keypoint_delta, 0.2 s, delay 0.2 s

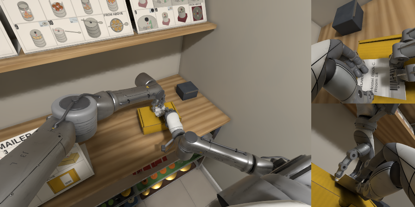R 50 593 504, -21 57 79, -15 -82 55, 0, tips 18 45 134, 25 57 136, 6 58 135, -11 51 130. L 10 605 572, -10 99 -12, -62 -16 -76, 37, tips 14 -23 134, 24 -77 135, 6 -77 135, -11 -79 132. Base. Head -23 45. Camera 700, 0 71 71, 100 0 0

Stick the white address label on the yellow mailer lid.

R499499506t500501500i500499500m500499500r500501499 L504490487497497494502500500t500500500i501498500m500498500r500500500 B500500500
